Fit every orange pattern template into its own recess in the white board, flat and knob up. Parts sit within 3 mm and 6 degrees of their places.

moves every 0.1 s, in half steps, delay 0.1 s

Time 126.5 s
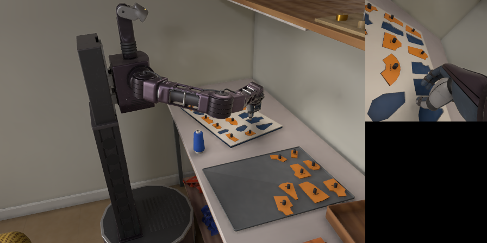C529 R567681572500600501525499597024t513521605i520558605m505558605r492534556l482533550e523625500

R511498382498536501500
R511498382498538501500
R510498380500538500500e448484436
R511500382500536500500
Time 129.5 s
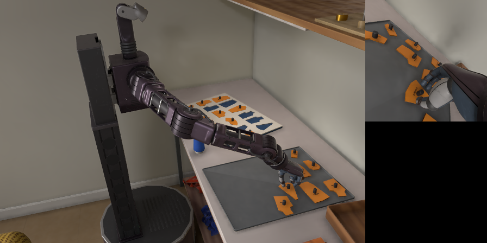C529 R579688462500600500599500514024t513521605i520558605m505558605r492534556l482533550e494623468

R498506501i500495500m500496500
Rt500505500i500494500m500495500
Rt500505500i500495500m500495500
R498500501t500505500i500494500m500495500
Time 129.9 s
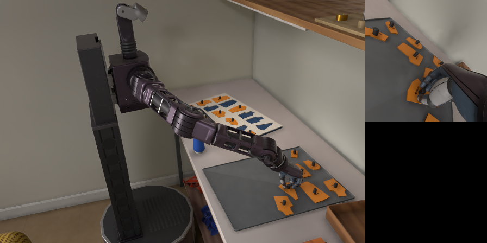C529 R579690462500600500599500514011t513528605i520551606m505552605r492534556l482533550e495622468

Rt500505500i500494500m500495500
Rt500500499i500499499m500495500
Rt500500499m500495500
Rt500506498i499496499m500499499
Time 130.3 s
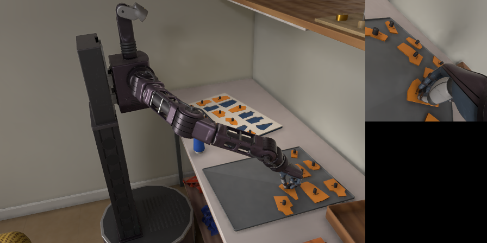C529 R579690462500600500599500514006t513529605i521547606m506547606r492534556l482533550e495623468

R498496504t501512497i499494499m500499498r500500498l500500498
R498488504t501511498m500500499l501500498
R498478504t501509498m499498499r500500497
R500462507500498500500t501507498m499496498l501500498
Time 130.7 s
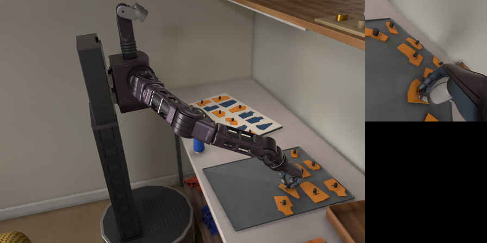C529 R579689462500600500599500514004t512531605i521547606m506548605r492534554l482533548e494622468

R500450514500494500500i498494498r500500498
R499452529500486500500
R499464543500480500500t502508498m500497499r500500498l500500498
R500482561500470500500r500500498
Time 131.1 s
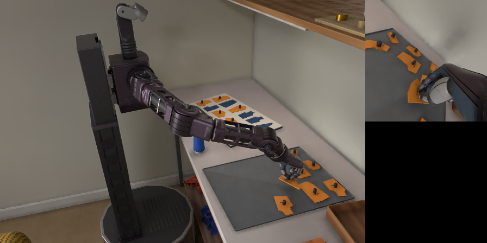C529 R579680465500600500598500520004t512531605i520547606m505547605r492534552l483533547e493620467

R501492573500464500500r500500498
R499498581500460500500t503509497r500501498l500501499
R499498585502460499500
R500500587502458499500i498493497l500501499
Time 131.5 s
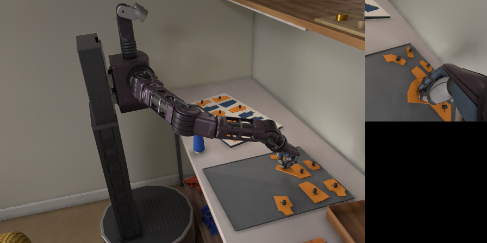C529 R579679479500600499590500543003t512531605i520547606m505548605r492534550l482533545e494620467

R499500585500458500500t502509497r500501499l500501499
R501498584500458500500
R499498585500458500500
R499498585500458500500e532502525
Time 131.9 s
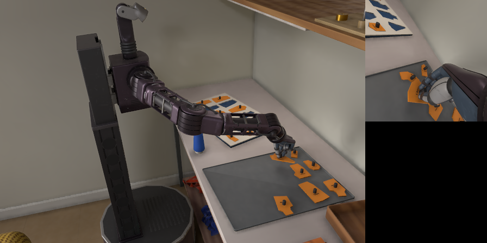C529 R579679496500600500574500567003t512531605i520547606m505548605r492535549l482535544e498621470

R500498583500460500500e537502529
R500498583502460499500e535502530
R499500585502458499500
R501498584500458500500
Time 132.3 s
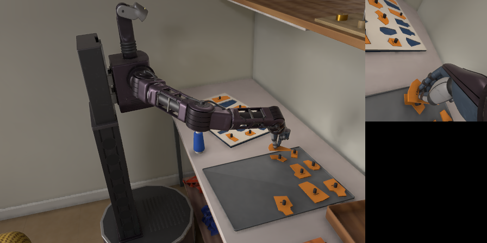C529 R579679512501600500553499585003t512531605i520547606m505548605r492535548l482535544e505622476

R500498583500460500500
R498498584500460500500
R498498584500460500500
R499498585500458500500
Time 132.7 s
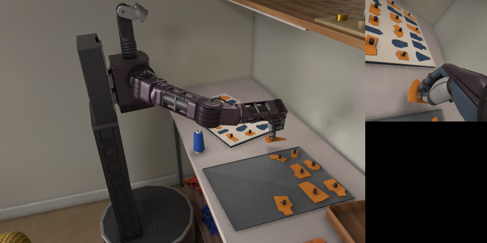C529 R580679528501600500527500596003t512531605i520547606m505548605r492535548l482535544e513624484

R501498584500458500500
R501498584500458500500
R500498583500460500500
R498498584502460499500e540500579
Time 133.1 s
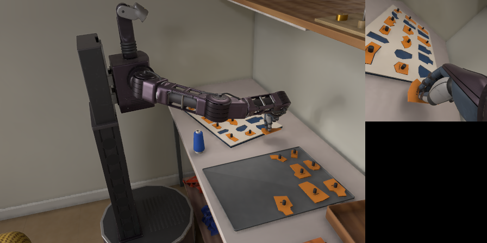C529 R580679545500600501499499600003t512531605i520547606m505548605r492535548l482535544e521626496

R498500584500458500500
R499500578500460500500
R498504572500466500500e526502595
R498510553500474500500e514500579
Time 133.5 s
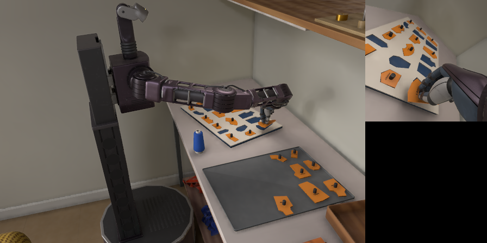C529 R580679560500600501471499596003t512531605i520547606m505548605r492535548l482535544e528626513

R499516536499482498500e509498563
R498518520499490498500e509500544
R497514511e504502526
R499508506500498500500e501502516
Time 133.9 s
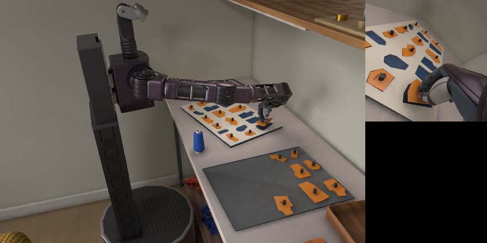C529 R580683567500600501461499592003t512531605i520547606m505548605r492535548l482535544e530626527

Re498502508
hold
hold
hold
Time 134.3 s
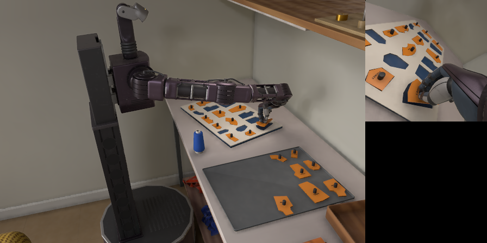C529 R580683568500600501460499592003t512531605i520547606m505548605r492535548l482535544e531626529

R497504499502508499500
R497510499502516499500
R496514498502514499500
R497514499
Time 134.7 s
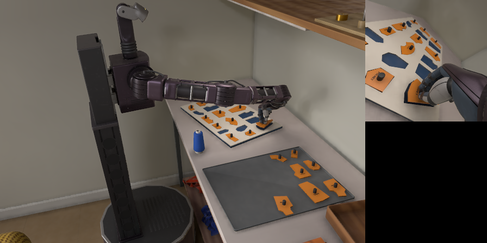C529 R580685567500600502466499594003t512531605i520547606m505548605r492535548l482535544e530627525

R498514501500502500500
R497512502
R498508501
R498506501
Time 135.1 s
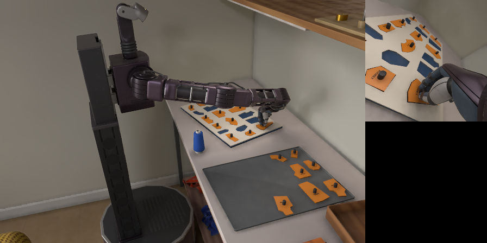C529 R580688567500600502468498595003t512531605i520547606m505548605r492535548l482535544e530628525

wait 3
Rt501504499i499496499m500499499
Rt501500500i500500501m500499500
Rt500498500i500502500m500502500
Rt500496500i500504499m500504500
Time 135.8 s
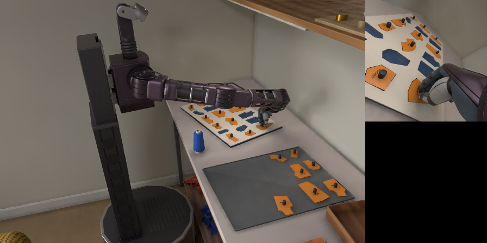C529 R580688567500600502468498595005t512530605i520547606m505548605r492535548l482535544e530629525

Rt500490500i501512500m500511500r500500502l500500501
Ri500512499r500500503l500500502
Rt501494500i500507500m500506500l500500503
Rr500500503l500498504
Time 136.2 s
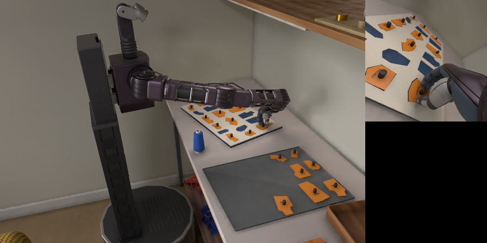C529 R580688567500600502468498595024t512521605i520558606m505558605r492535551l482535545e530629525

Ri500499500
Rt500501500l500500502
Rr500500502l501500501
Rl501500501
hold
R497496499r500499501l500500501
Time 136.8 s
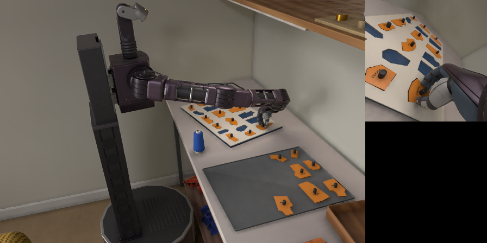C529 R580688567500600502468498595024t512521605i520558605m505558605r492535554l482533549e530629525

R497492499
R497488502
R497478502r500499501
R498464501
